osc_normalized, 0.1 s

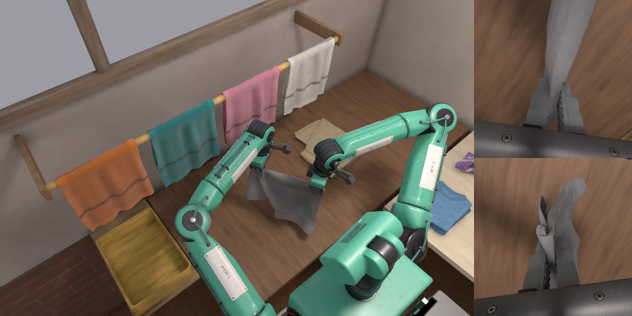R 381 -196 260, 6 0 -100, -46 89 -3, 8. L 562 -102 258, -4 -4 -100, -47 88 -2, 10. Base. Camera -29 412 1258, 54 -37 -76, -60 -80 -4

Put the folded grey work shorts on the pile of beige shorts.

[0.008, -0.050, -0.048, -0.032, -0.008, -0.033, 0.91, 0.014, -0.064, -0.048, -0.043, -0.013, -0.023, 0.91, 0.000, 0.000, 0.000]
